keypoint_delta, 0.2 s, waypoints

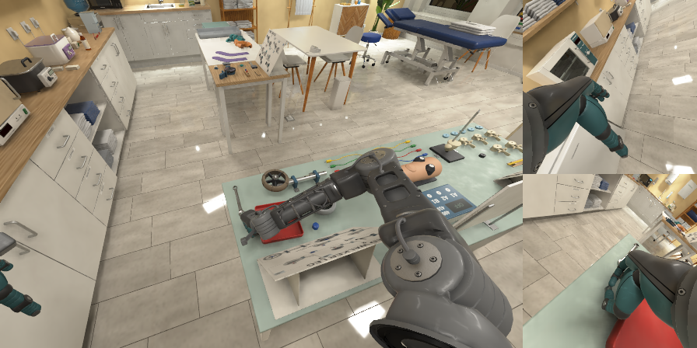R -51 766 398, 0 100 -1, -52 1 86, 3, tips 17 33 107, 19 56 108, 7 45 64, -10 42 57. L -410 376 91, 0 100 0, 86 0 -51, 96, tips 15 12 123, 21 -106 124, 4 -106 125, -13 -107 122. Head -60 47. Camera 766, 0 73 68, 100 0 0

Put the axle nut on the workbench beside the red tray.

R500500500502500496498500504t500498501i500502500m500500500r500500500 L500500500500500500500500500 E501500
